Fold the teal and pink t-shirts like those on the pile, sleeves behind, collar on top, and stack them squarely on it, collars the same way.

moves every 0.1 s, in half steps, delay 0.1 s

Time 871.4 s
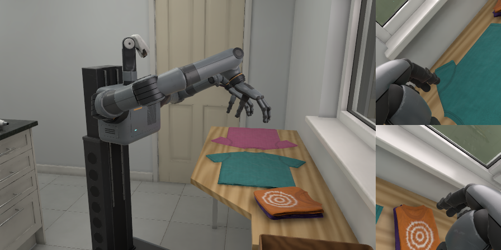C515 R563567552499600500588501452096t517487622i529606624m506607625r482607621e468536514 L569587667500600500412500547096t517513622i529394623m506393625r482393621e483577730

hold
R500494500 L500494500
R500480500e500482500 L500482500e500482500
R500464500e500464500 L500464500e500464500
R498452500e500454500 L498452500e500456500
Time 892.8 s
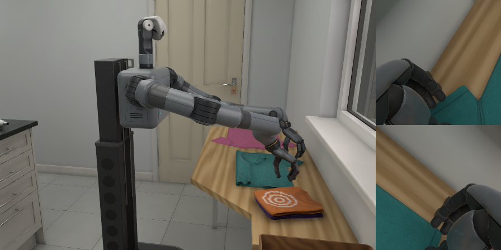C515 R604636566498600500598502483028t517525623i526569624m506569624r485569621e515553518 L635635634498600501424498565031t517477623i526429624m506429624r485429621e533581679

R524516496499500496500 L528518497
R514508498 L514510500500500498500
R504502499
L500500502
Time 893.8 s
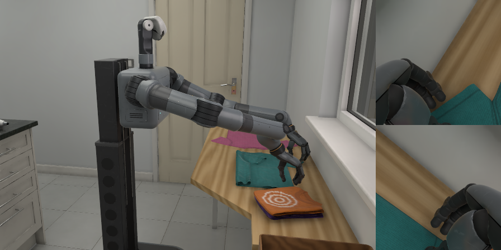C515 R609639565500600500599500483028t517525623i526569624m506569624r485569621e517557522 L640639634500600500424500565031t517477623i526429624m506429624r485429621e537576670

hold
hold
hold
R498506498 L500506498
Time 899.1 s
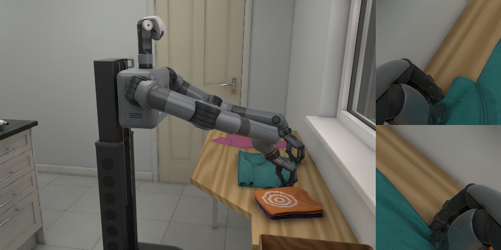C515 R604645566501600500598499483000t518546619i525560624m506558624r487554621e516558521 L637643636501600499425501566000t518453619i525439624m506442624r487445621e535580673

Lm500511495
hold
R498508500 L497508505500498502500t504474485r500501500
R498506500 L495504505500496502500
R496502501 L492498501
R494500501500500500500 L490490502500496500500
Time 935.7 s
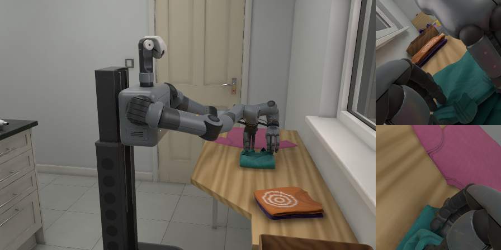C515 R579635653497598481517519597024t516526624i525567625m506567624r486567621e523582569 L609634650495595470516530594024t517474623i525433624m506433624r486434621e531599689

R503500520508500499500t500497500i500503500m500503500r500503500e499494506 L503500518508500499500i500497500
R504500522508500499500e500492510 L501500520508500499500t500502500i500498500m500498500r500497500
R504500522508500499500i500502500m500502500e500492510 L503500520508500499500
R503500520508500499500t500498500i500502500m500502500r500502500e499492508 L503500520508500499500t500502500i500498500m500498500
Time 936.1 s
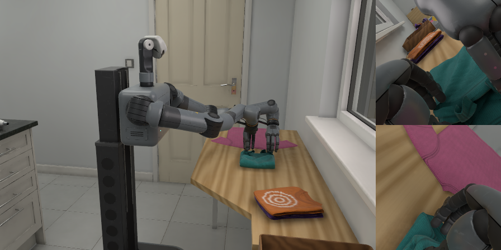C515 R580635657497599487517514598029t516524624i526569625m506570624r485570621e523580570 L610634654496597475516525595029t516476624i526430624m506430624r485430621e532597690

R501498520508500499500e499494508 L505498519508500499500r500499500
R503496520508500499500t500498500i500502500m500502500e500492510 L504496522510500498500t500502500i500498500m500498500r500499500
R504494522508500499500e500490510 L503494520510500498500
R504490522508500499500t500498500i500502500r500501499e500488510 L503490520510500498500t500502500i500499500r500499500
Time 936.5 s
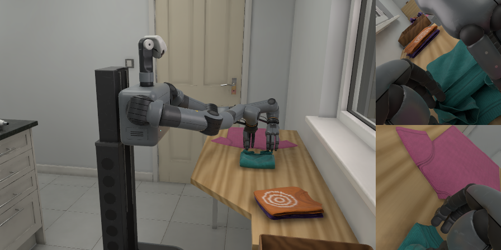C515 R581635662498600493517508598033t516522624i526571625m506572625r485572622e523578573 L611634659497598482516519597032t516478623i526428624m506428624r485428621e532595691

R504488524510500498500i500501500m500501500e499486508 L503486520510500498500m500499500r500499500
R504486524510500498500e500484510 L504486522510500496500
Rr500501500e501488508 L502492514
L501498504502500500500
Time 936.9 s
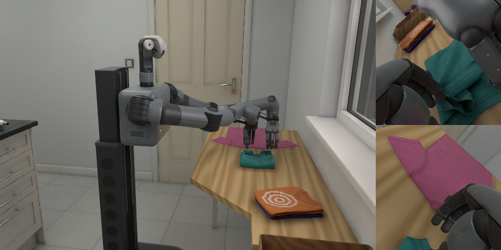C515 R582633667499600499517501598036t516521624i526573625m506573625r485573621e523575575 L611631664498599489517511598035t516479623i526427625m506427624r485427621e532594692

L500500498
hold
hold
hold
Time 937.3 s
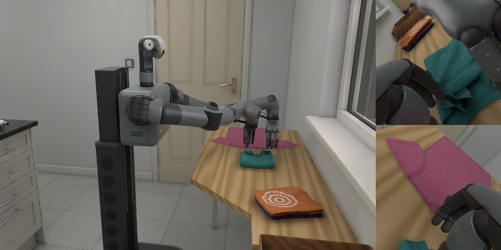C515 R582632667499600500517500599036t516521624i526573625m506573625r485573621e523575576 L611631665498599490517510598035t516479623i526427625m506427624r485427621e532593693

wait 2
R500500500
hold
R500492498500506498500 L501494504
R499484492498516498500e512474476 L499488506
R496482489498522500500e513464467 L499482508
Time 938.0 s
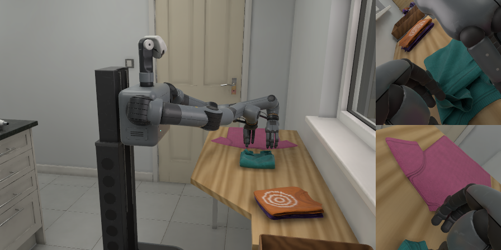C515 R582632667500600500519500598036t516521624i526573625m506573625r485573621e524574575 L612631665498599490517510598035t516479623i526427625m506427624r485427621e533593693

R496482487498522500500 L498480511498500500500
R497480484498524500500 L498476511
R500480486498524502500t501500500i500499500m500499500r500499500 L496474513
R500480488498524502500 L496470515498498500500
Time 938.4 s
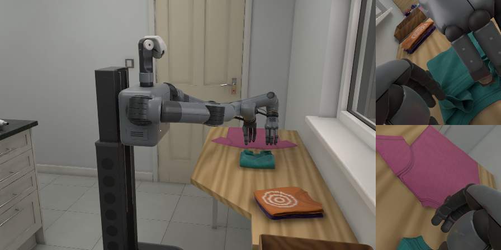C515 R581628664500600498536502593036t516521624i526573625m506573625r485573621e526568568 L611626667498599489517511598035t516479623i526427625m506427624r485427621e533592694

R498482486498526500500 L495468517
R497482484498526500500 L493468517498498502500
R499484484498526502500t500501500 L491466518498498502500
R499486484498528502500e505478491 L491466518498498500500
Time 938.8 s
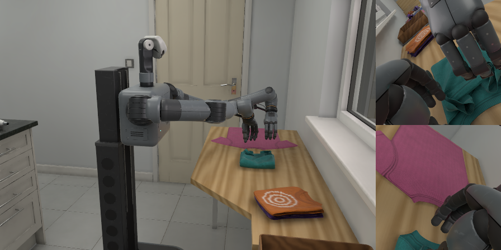C515 R581624661498600497553504585035t517521624i526572625m506572625r485572621e527564563 L610620670498599488515513598035t516479623i526427625m506427624r485427621e532590697

R499490482496528501500 L491466518498496500500e492488524
R499492482496528503500 L489466518498496500500e487482533
R501494482498528502500 L485466519498496500500e485486533
R501496482498530502500 L485468517498496500500e485486531
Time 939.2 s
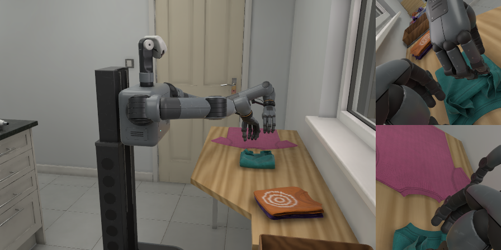C515 R581621657496600495570506571034t517521624i526572625m506572625r485572621e527560561 L608612674498599486513514598035t516479623i526427625m506427624r485427621e530588702

R501496480497530505500 L484470515498496500500e483484531
R500494478497530505500 L482470515498496500500e483488529
R500494476498530502500 L482472515496494501500e482494525
R502496475499532504500 L482474515
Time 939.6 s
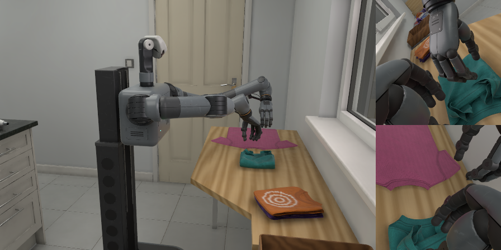C515 R581620653492600495584510554034t517521624i526572625m506572625r485572621e527558559 L604605678499599485510515598035t516479623i526427625m506427624r485427621e526585709

R502498477497532505500m500499500 L482476513498496500500
R502498477497532505500 L484480511498494502500
R502496477499532504500 L486482511
R502496475499532506500 L486484511500496500500
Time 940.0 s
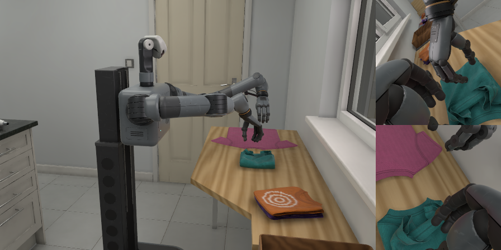C515 R582620648488599496594513532034t517521624i526572625m506572625r485572621e527557559 L600600680499599483506517598035t516479623i526427625m506427624r485427621e522584713

R501498473499532506500 L487488506
R503498473499534504500 L492492503
R503498473499534504500t500501500i500499500 L498496502
R503498473501532506500r500499500e499492496
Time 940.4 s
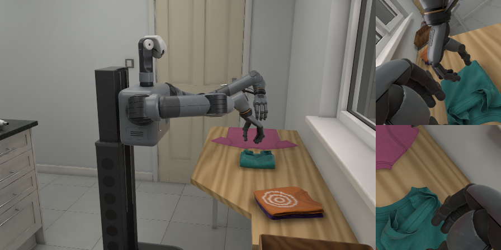C515 R582619642483599499598517507034t517521624i526572625m506571625r485572621e527556558 L598597682499599483504517598035t516479623i526427625m506427624r485427621e520584715

R504500475501532506500
R502498475501534506500
R502498477501534506500
R502500477501532506500 L498500500
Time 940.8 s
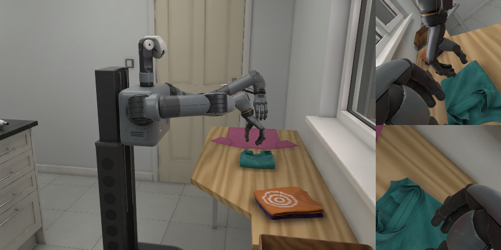C515 R583619637479598505596521482033t517522624i526571625m506571625r485571621e527556557 L598597682499599483504517598035t516479623i526427625m506427624r485427621e520584715

R502500479501532506500
R502502477501534506500
R502502477503534504500
R502504475503532504500
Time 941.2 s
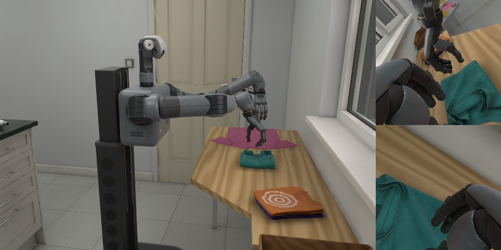C515 R583619632477597511587526459033t517522624i526571625m506571625r485571621e527557557 L598597682499599483504517598035t516479623i526427625m506427624r485427621e520584715

R502504475503532506500e499496494
R502504477503532504500
R502504477503532504500i500499500m500499500
R502508477505534503500t500503500i500498500r500499500
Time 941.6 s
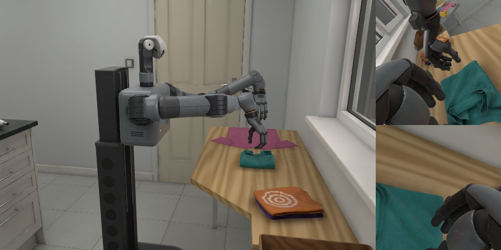C515 R584620627478596519574529439033t517522624i526571625m506571625r485571621e527557556 L598597682499599483504517598035t516479623i526427625m506427624r485427621e520584715

R504508477505532503500t499500500i500499500r500500501
R504508479505532503500t500501500r500499500
R502508479505532503500
R501508480503530504500
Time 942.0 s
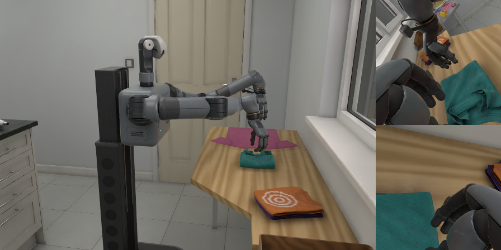C515 R585621623481594528555533424030t517523624i526570625m506570624r485571621e527559554 L598597682499599483504517598035t516479623i526427625m506427624r485427621e520584715

R501510482505530503500
R501512484505530503500
R502510486504528501500
R502510486504528501500
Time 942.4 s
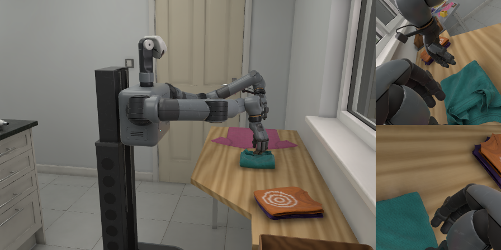C515 R586624619486593534535537414030t517523624i526570625m506570624r485570621e527561552 L598597682499599483504517598035t516479623i526427625m506427624r485427621e520584715

R502510486504528501500e501502496
R502510489504526501500
R503510491504524501500
R501514492504526499500
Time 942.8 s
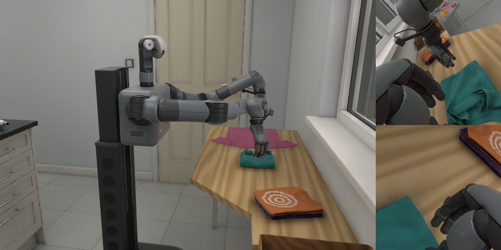C515 R586626616493592540516540410030t517523624i526570625m506570624r485570621e527562551 L598597682499599483504517598035t516479623i526427625m506427624r485427621e520584715

R501518492504526499500
R501520492504524499500
R501520492504522499500
R501520494504522499500
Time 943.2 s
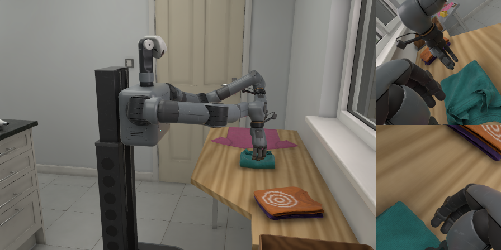C515 R587630615501590543499543410030t517523624i526570625m506570624r485570621e527565550 L598597682499599483504517598035t516479623i526427625m506427624r485427621e520584715

R501522496504522501500
R502516498504516499500
R500506500502506500500
R500500500500500500500
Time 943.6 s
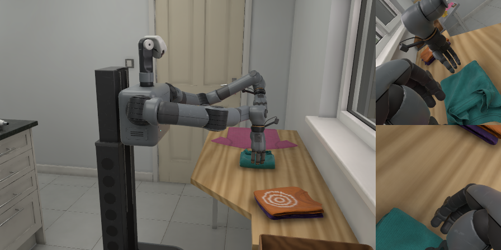C515 R587634614508589545485546412030t517523624i526570625m506570624r485570621e527568549 L598597682499599483504517598035t516479623i526427625m506427624r485427621e520584715

hold
hold
R498502500
R494508501
R492514499
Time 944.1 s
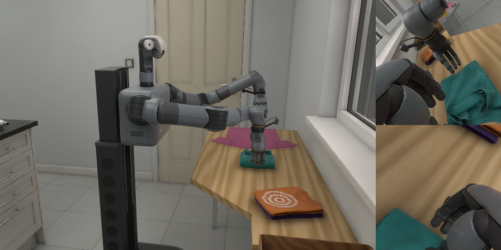C515 R587634614508589545485546412030t517523624i526570625m506570624r485570621e527568549 L598597682499599483504517598035t516479623i526427625m506427624r485427621e520584715

R494518499
R494520501
R494520503
R496518503
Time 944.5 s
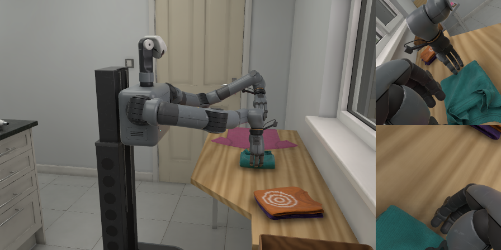C515 R586638614508589545485546412030t517523624i526570625m506570624r485570621e526570549 L598597682499599483504517598035t516479623i526427625m506427624r485427621e520584715

R498516502
R500510502
hold
hold
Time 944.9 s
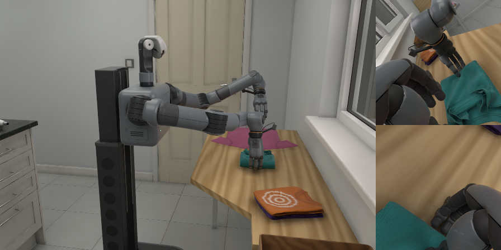C515 R586641615508589545485546412030t517523624i526570625m506570624r485570621e526572549 L598597682499599483504517598035t516479623i526427625m506427624r485427621e520584715

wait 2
R500500500
R500502500
R500504502
R498504502
R498504502
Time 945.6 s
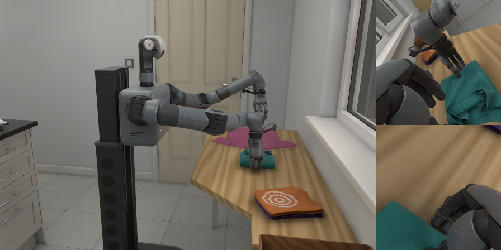C515 R586642615508589545485546412030t517523624i526570625m506570624r485570621e526572550 L598597682499599483504517598035t516479623i526427625m506427624r485427621e520584715

R500504502
R500504502
hold
R500502500
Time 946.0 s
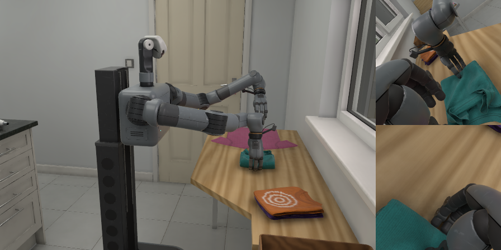C515 R586643616508589545485546412030t517523624i526570624m506570624r485570621e526573550 L598597682499599483504517598035t516479623i526427625m506427624r485427621e520584715

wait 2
R500502502t500502500i500499500r500497500
R501502504t501514497i499493499m500496499r501494500
R501502506t502526492i499486497m500492498
R501502506t504537484i498479493m500488496r500496500
R501502506t504530485i499482493m500489496r500496500
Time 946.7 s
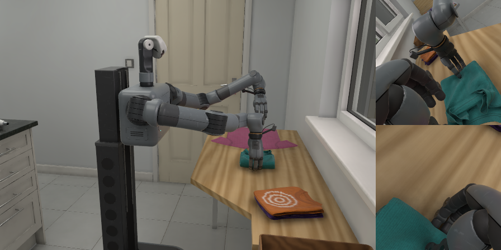C515 R586643616508589545485546412014t518535621i525563624m506567624r486566621e526573551 L598597682499599483504517598035t516479623i526427625m506427624r485427621e520584715

R501502506t503520490m500492497r500496500
R501502508t503520490i499484494m500493499r500496500
R501504506t503520490r500496500
R501504506t503522489i498481493m500492498r500496500
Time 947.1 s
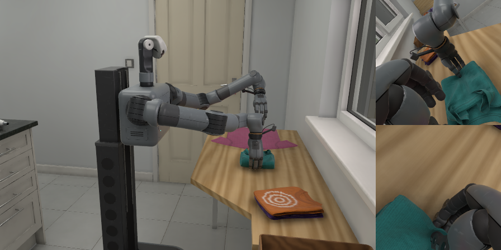C515 R586643618508589545485546412000t518546618i525560623m506560622r486561621e526573553 L598597682499599483504517598035t516479623i526427625m506427624r485427621e520584715

R501504506m500491497r500496500
R501504508t504523488i498479492m500491497
Rt504524487i498479491m500490496r500497500
R499502508i498479491m500490496
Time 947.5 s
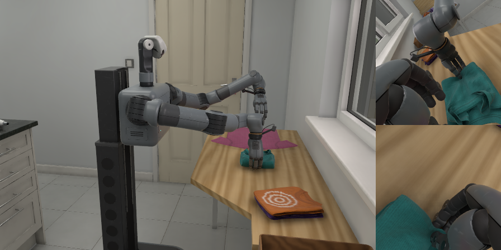C515 R586644619508589545485546412000t518546619i525559624m506559623r487557621e526574555 L597597682499599483504517598035t516479623i526427625m506427624r485427621e520584715

Rt504525486i498478491m500489496r500498500
R501502506r500498500
Rt504526485i498478490
Rt504527485i498477490m500489495r500498500
